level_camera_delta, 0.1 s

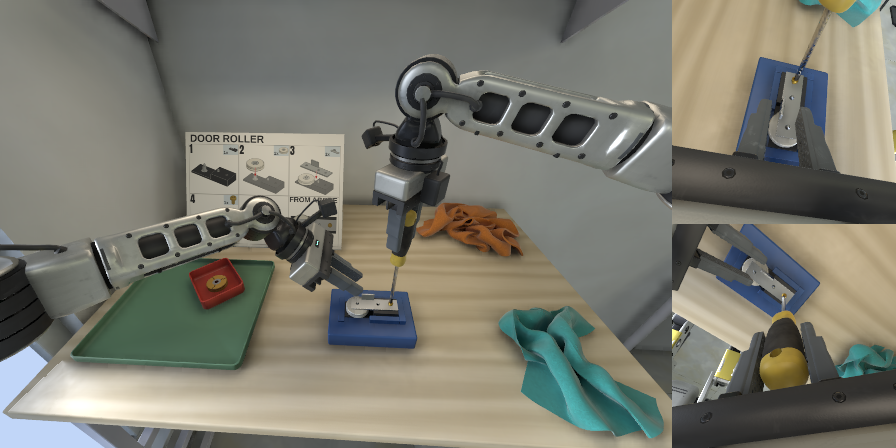R 102 254 337, 0 100 1, 67 -1 74, 33. L 35 371 353, 77 64 -4, -5 0 -100, 25. Base. Head -9 34. Camera 471, 0 57 82, 100 0 0

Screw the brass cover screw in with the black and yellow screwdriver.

R500506500500496500490 L500500500 B500500500 E501500
